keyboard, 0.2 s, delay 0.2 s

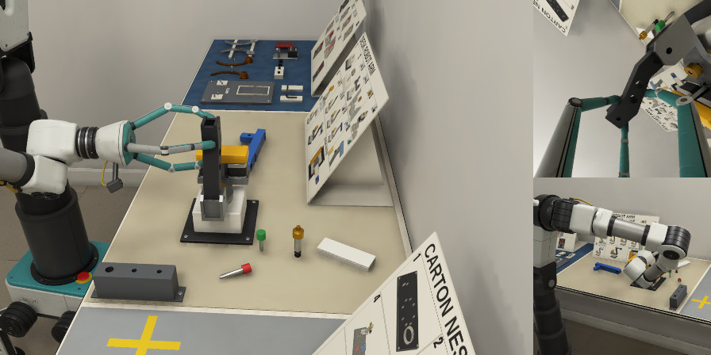R -112 464 830, 100 2 2, -2 27 96, 54, tips 0 -10 199, 35 27 200, -36 28 200. Base. Camera 686, -1 55 84, 100 1 0

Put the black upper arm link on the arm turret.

> f5 x16
